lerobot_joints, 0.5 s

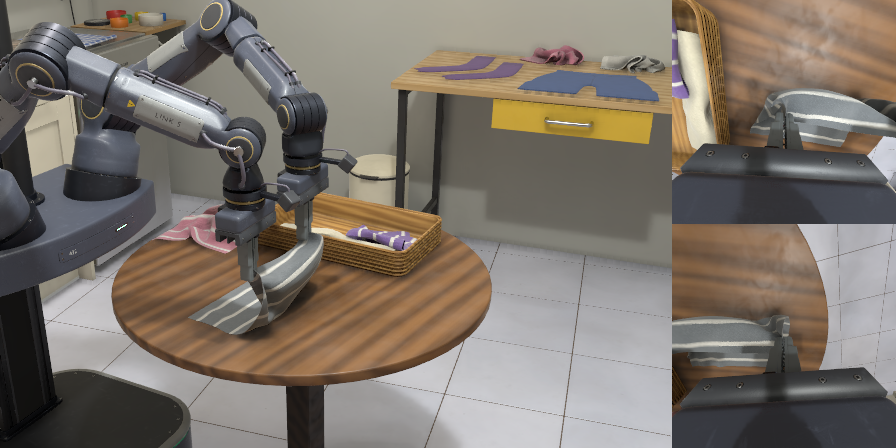R joints -10 54 6 67 -26 66 25, 592 -103 125, 0 0 -100, 0 -100 0, 2. L joints -6 57 17 65 -36 70 32, 594 84 125, 0 0 -100, 0 -100 0, 2. Torso joints 440. Camera 1275 -1134 731, -42 82 -39, 89 45 0
{"right_j1.pos": -9.9, "right_j2.pos": 54.1, "right_j3.pos": 5.6, "right_j4.pos": 66.6, "right_j5.pos": -26.4, "right_j6.pos": 66.4, "right_j7.pos": 25.5, "right_grip.pos": 2, "left_j1.pos": -6.0, "left_j2.pos": 56.6, "left_j3.pos": 16.9, "left_j4.pos": 64.7, "left_j5.pos": -35.7, "left_j6.pos": 70.2, "left_j7.pos": 31.6, "left_grip.pos": 2, "t1.pos": 440.1}

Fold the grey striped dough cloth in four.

{"right_j1.pos": -9.1, "right_j2.pos": 59.3, "right_j3.pos": 5.3, "right_j4.pos": 59.2, "right_j5.pos": -26.4, "right_j6.pos": 67.9, "right_j7.pos": 23.4, "right_grip.pos": 0, "left_j1.pos": -6.0, "left_j2.pos": 61.8, "left_j3.pos": 16.3, "left_j4.pos": 57.0, "left_j5.pos": -35.9, "left_j6.pos": 71.5, "left_j7.pos": 29.0, "left_grip.pos": 0, "t1.pos": 440.1}
